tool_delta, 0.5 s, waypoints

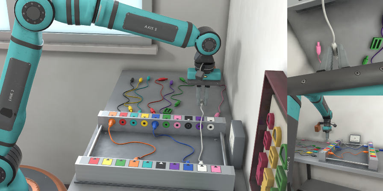R 210 584 1236, 1 100 0, -100 1 9, 12. Camera 651, 0 41 91, 100 0 0

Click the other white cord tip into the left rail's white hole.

R625485460499500502488
